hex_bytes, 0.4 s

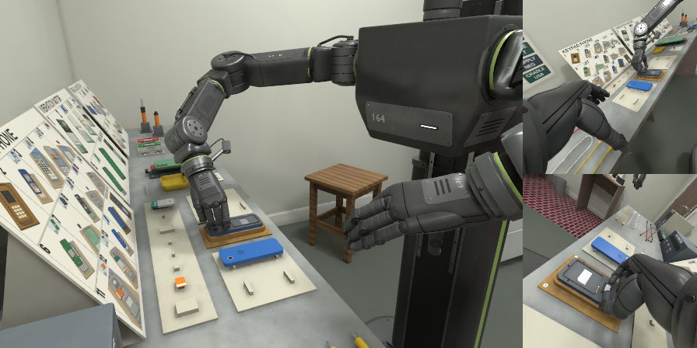R -86 334 628, 18 98 7, 35 0 -94, 6, tips 14 25 90, 15 51 91, 5 36 58, -8 34 51, -17 34 46. L 151 217 363, -13 91 40, 97 21 -14, 81, tips 13 10 103, 18 -89 104, 3 -90 105, -11 -90 102, -24 -88 86. Base. Camera 353, -1 34 94, 100 3 0

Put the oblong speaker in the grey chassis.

8018018068068F0802F8480D80F7FD800800800800800800800800800800800800800800800800800800000800800800800800800800800800800800800800800800800800800
